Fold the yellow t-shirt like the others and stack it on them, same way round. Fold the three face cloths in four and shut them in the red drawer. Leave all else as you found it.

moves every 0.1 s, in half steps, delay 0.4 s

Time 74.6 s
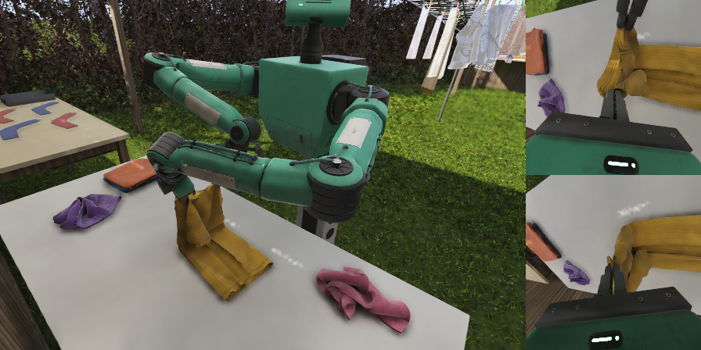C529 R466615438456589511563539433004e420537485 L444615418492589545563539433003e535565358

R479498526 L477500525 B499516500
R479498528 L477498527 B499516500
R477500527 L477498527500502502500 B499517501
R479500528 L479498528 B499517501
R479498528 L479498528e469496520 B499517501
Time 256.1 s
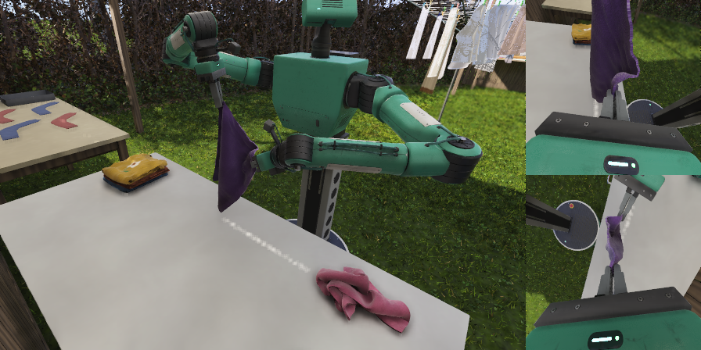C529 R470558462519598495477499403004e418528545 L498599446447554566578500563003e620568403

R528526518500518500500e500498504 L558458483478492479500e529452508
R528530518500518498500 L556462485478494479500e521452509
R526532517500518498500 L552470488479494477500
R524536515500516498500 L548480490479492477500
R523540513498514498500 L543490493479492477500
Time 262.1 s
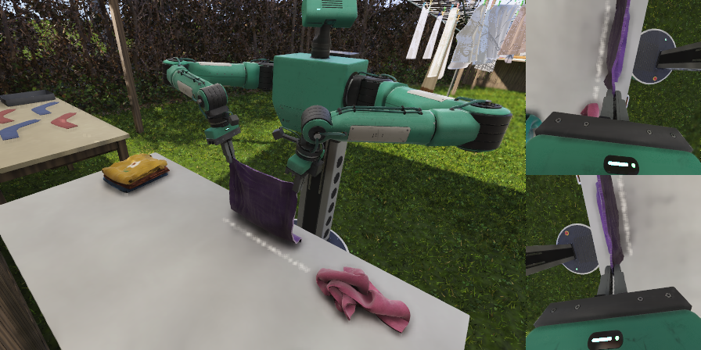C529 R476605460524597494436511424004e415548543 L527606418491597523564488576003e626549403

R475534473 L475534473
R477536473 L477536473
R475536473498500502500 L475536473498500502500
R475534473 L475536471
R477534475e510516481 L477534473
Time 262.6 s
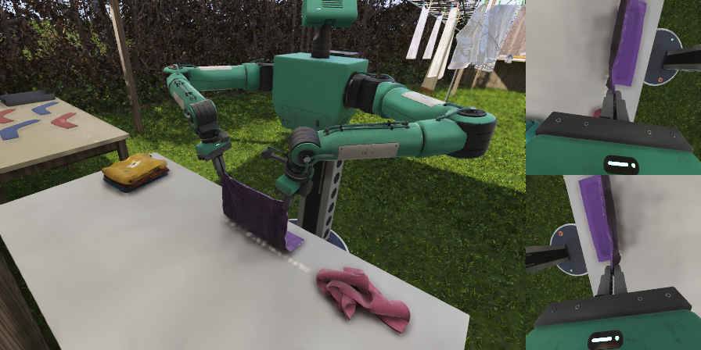C529 R469616452524597494436511424004e417554539 L520617409491597523564488576003e619553401

R479532475 L479532475e466514498
R481526478 L481526478e468508500
R484522484e510514485 L484520482
R489516491e507516491 L489516491e478510499
R494510497e505518495 L495510495
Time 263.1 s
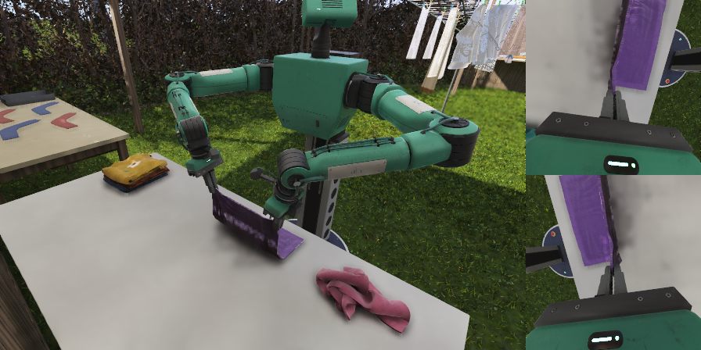C529 R462626443523597494436510424004e419559534 L513628401490597522564489576003e611558401

Re505506493
L502498504
hold
hold
R500498502
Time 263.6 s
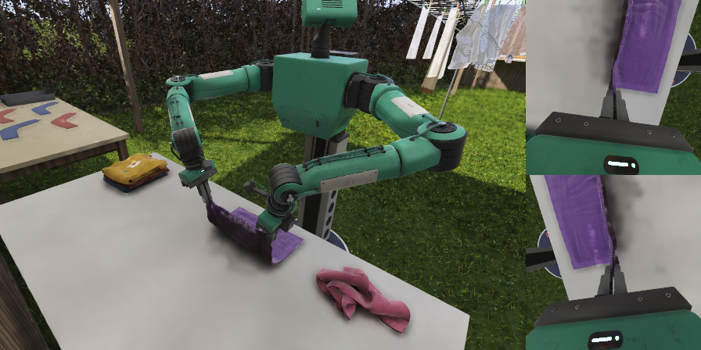C529 R458632439523597493436510424004e421562531 L509633396490597522564489576003e606560400

hold
hold
hold
hold
hold
hold
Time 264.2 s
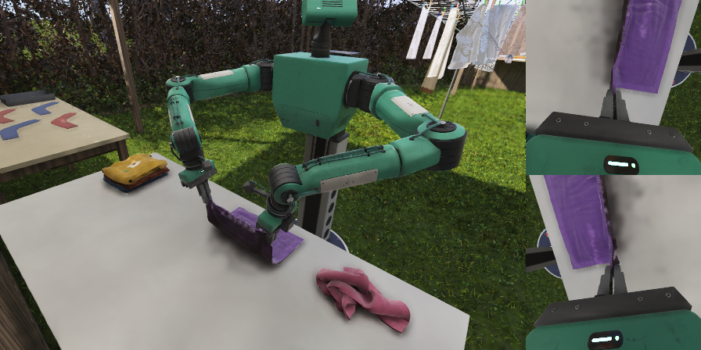C529 R458632439523597493436510424004e421562531 L509633396490597522564490576003e606560400

hold
R507502509495500505500 L507500511494500503500
R514504518489500509500 L514502520489500509500
R521506529485500510500 L523504527486500512500
R524508533484502514500 L526506533484500512500
R526512533482502516500 L526510537482500514500
R524514531480500516500e489494521 L526512535480500518500
R522516531478500517500 L528514536478500517500
R523518529478500517500 L526516535478500517500
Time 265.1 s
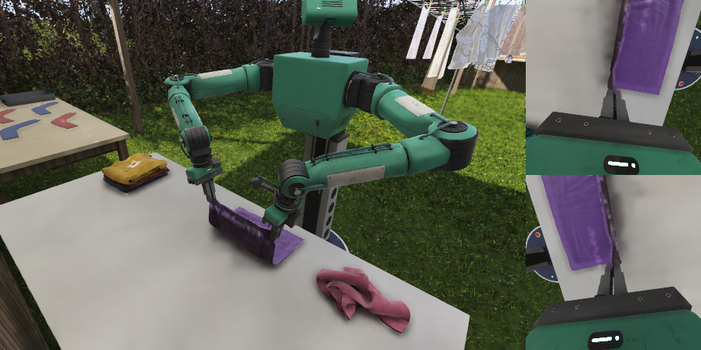C529 R462633443516598485436499423004e419562535 L513634401483598513564501577003e612560401

R523522529480500518500 L524518533480500518500
R521524529480498518500 L522522531480500518500e537512511
R519524526480498518500 L523522529478500519500
R519524524480500518500 L523522529478500519500
R517524524478500517500 L523524529478500517500
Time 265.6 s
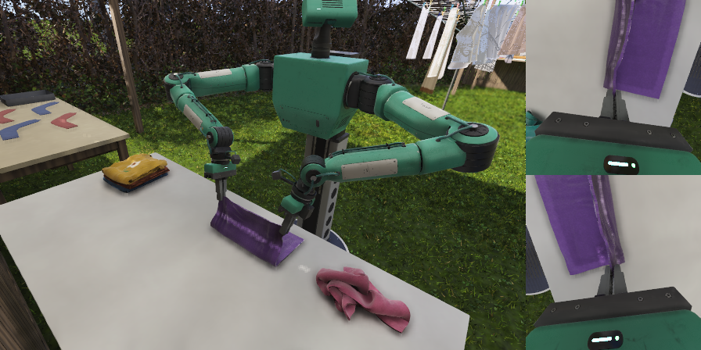C529 R468638451500594466438473427004e416561542 L520639410468594494562526574003e627562403

R517528524478500517500 L521528529476500517500
R517532524478500517500 L519530526478500517500
R518534520478500517500e512550499 L519532524478500517500
R516534520480500518500 L519534522478500517500
R516534520480500518500 L517534522480500518500
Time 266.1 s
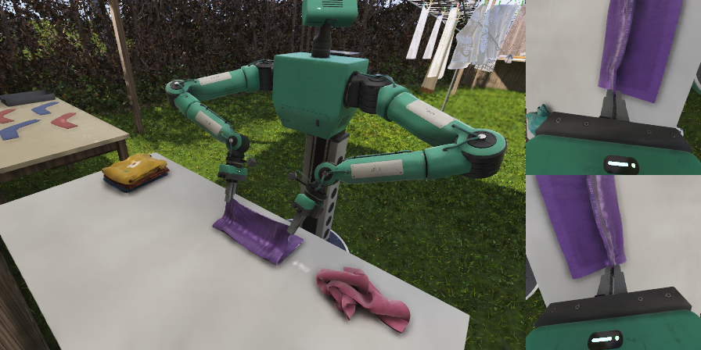C529 R473646457485584449445450434004e416569545 L527646418452584476555550566003e637568407

R514532518480500516500 L516532520480500516500
R512530518482500514500 L514528518482500514500
R508524513486500512500 L510522513487500510500
R507516511491500509500 L507516511489502509500
R505508507
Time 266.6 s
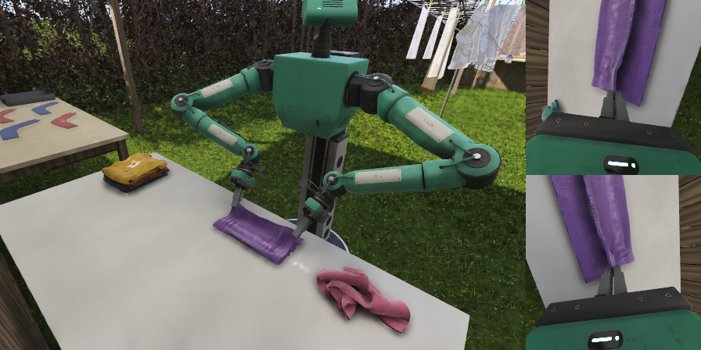C529 R478655463473569434454430446004e419584546 L532656424439569461545570555003e644579412

R502502504498500502500 L502500504498500502500
hold
hold
hold
R503498510 L505498505
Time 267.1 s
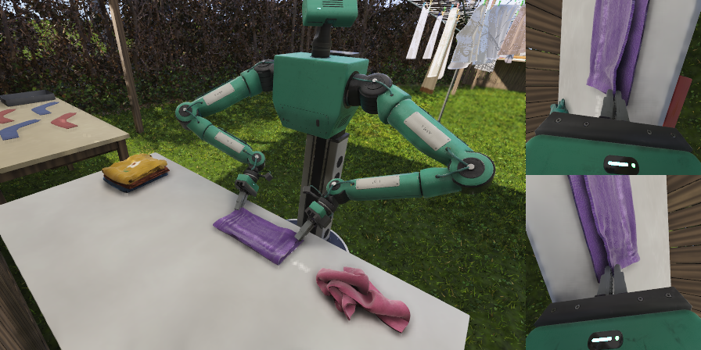C529 R480660465467561428460422452004e422593546 L534660427434560455540579547003e646587416

R504498519500500500511e498498504 L511498507500500498513
R504494515e496494500 L509494505
R503492510 L503486504
R508480519 L515478512
R514466536 L530466522e526476505
R521456547 L541456531e535468508
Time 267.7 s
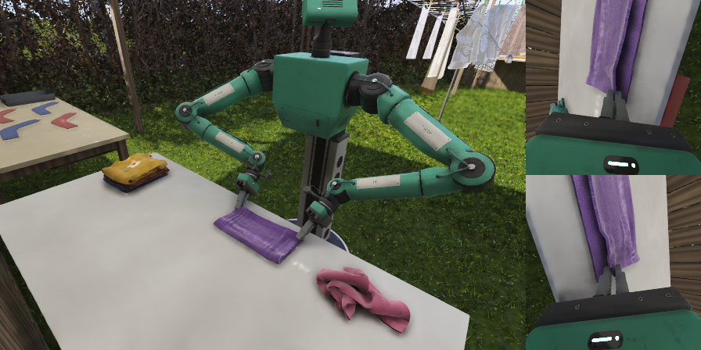C529 R480660466467560427460421453014e422593547 L535660427435561455540578548011e647586416

R521454547 L541452531
R513470530 L524470519
R503488510 L507490507
hold
L498498502
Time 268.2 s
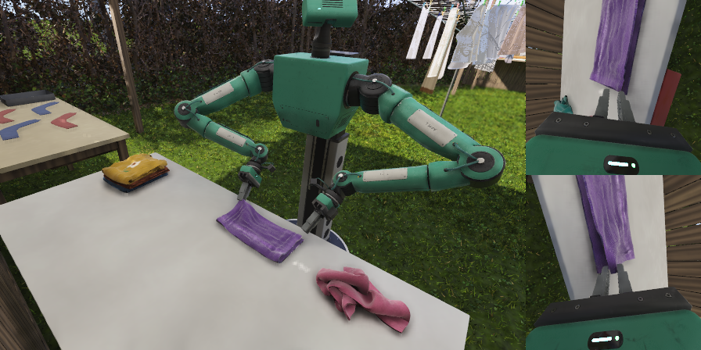C529 R484653474467561427460422452015e421591549 L541653431435561455540578548016e653581417

hold
hold
hold
hold
R498504498
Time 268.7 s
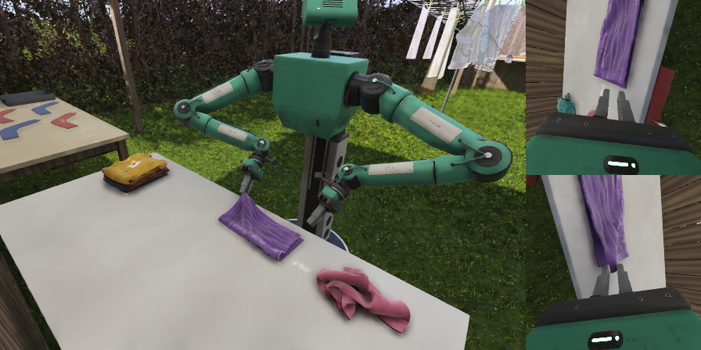C529 R485650477467561428460422452015e420591550 L544650433435561455540578548016e656579419

R497506494498500500492
R497504496498500500492
R498500500500500500492
hold
hold
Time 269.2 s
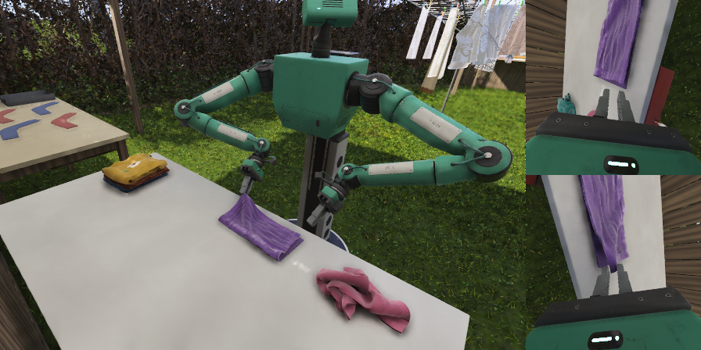C529 R485650476467560427460421453015e420591550 L544650433435561455540578548016e656579419

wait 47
R495492493504500497500
R490484485509500491500
R485478478511500489500e485456494
R481474474514500488500
R480472469518500486500
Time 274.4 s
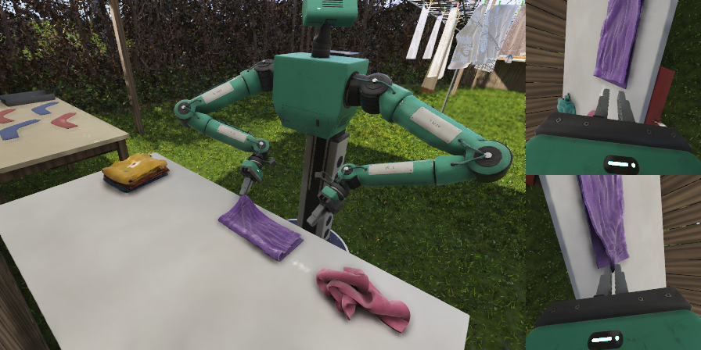C529 R484651476467560427460421453007e420591550 L544650433435561455540578548016e656579419

R480470469518500484500
R478470469518500484500
R476472467520498484500
R474476467520498484500
R474480467520500482500
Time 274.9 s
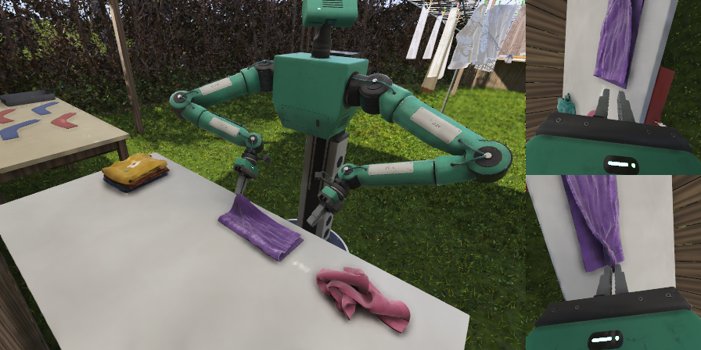C529 R480645469474572436453433443007e417580549 L544650433435561455540578548016e656579419

R476484469518500484500e497458490
R477486473516500486500
R482490480513500490500
R488492486509500491500
R493494493505500495500
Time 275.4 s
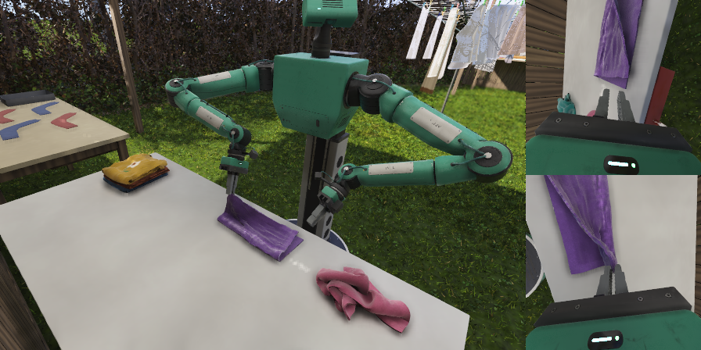C529 R473638459487586450444453432006e414567548 L544650433435561455540578548016e656579419

hold
hold
hold
hold
hold
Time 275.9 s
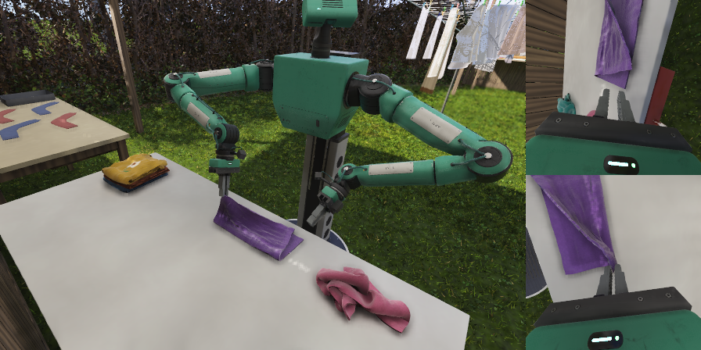C529 R469636453496592460440466428006e414562546 L544650433435561455540578548016e656579419

L496500502504496497512
L492500503511494491500
R500498502 L485498504516492486500
L483500508520490484500
L481500508522488483500
L481498508522488481500
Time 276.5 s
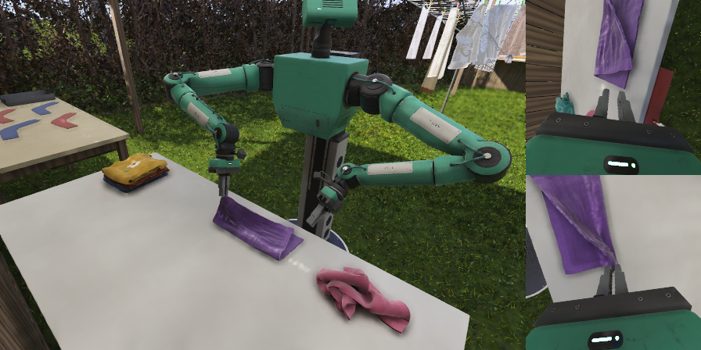C529 R469636454496592460440466428006e414562545 L544650433437564456541576551027e655579418

L481498508524488481500
L481498508524488481500e447490475
L483498508524488481500e444488477
L483498510524488481500
L483500510524488481500
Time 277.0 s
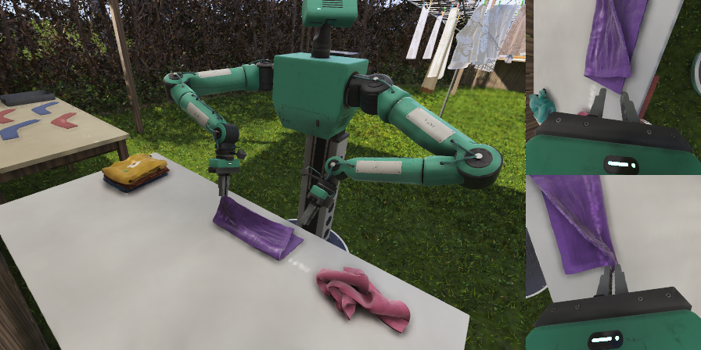C529 R469636453496592460440466428006e414561545 L538650435454582466546554570028e643580412

L483504508522488481500
L485518508524488481500
L485530506524488483500
L487534505524490485500
L491534505522490487500
